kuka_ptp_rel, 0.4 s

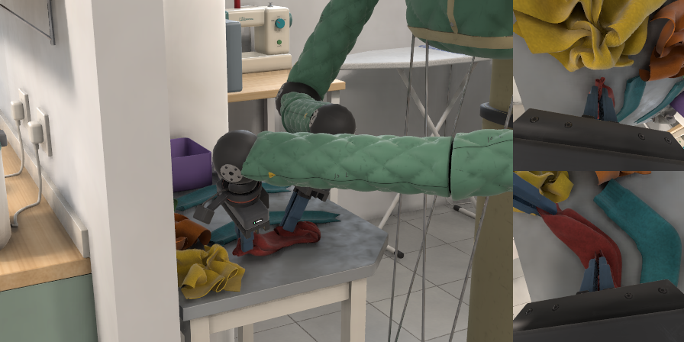R joints 22 20 -67 112 3 -93 74, 556 60 34, 44 -4 -90, -9 -100 0, 6. L joints 34 36 -57 95 72 -80 46, 675 116 40, -20 -38 -90, 9 -92 37, 5. Torso joints 892. Base. Camera 1179 1256 560, -40 -87 -30, -90 43 -2

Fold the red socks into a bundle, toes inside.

R: PTP_REL {A1 -0.01, A2 -0.07, A3 -0.01, A4 -0.06, A5 -0.03, A6 -0.12, A7 0.04}
R: GRIP(12.6)
L: GRIP(3.0)
